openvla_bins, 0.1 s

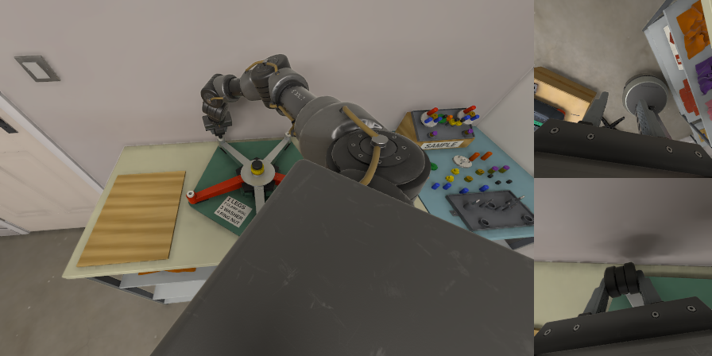R -218 -217 938, -17 16 97, 94 -26 21, 45. L -461 427 308, 0 62 79, 64 -60 48, 51. Base. Head -57 52. Camera 709, 0 -62 -79

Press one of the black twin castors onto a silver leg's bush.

128 128 129 128 128 128 77 128 128 128 128 128 128 118 128 128 128 128 128
